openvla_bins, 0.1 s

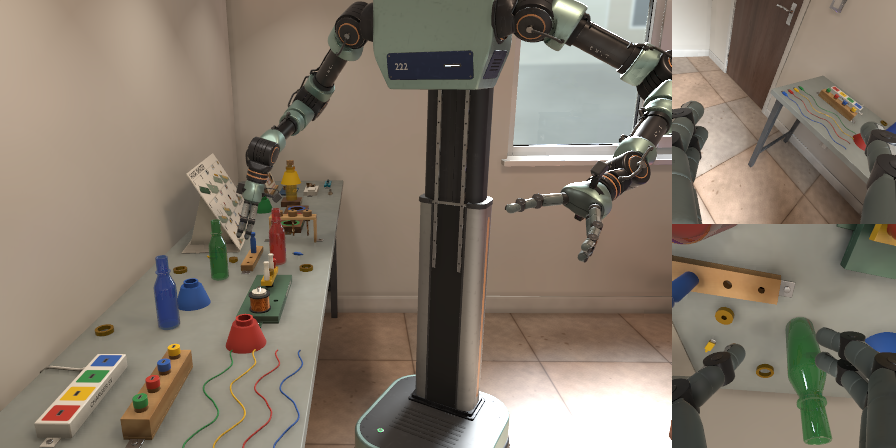R -268 16 1537, -28 94 21, 19 27 -95, 59, tips 0 -42 146, 12 34 147, -12 35 147. L 371 7 928, -79 45 -43, -62 -50 61, 126, tips 0 75 145, 12 -74 147, -12 -74 147. Base. Camera 577, -2 -96 -28

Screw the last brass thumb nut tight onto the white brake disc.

119 131 145 131 136 120 109 128 130 128 128 126 128 128 126 128 128 128 128 128 128 128 255 128 128 128 128 128 128 128 128 128 128 128 128
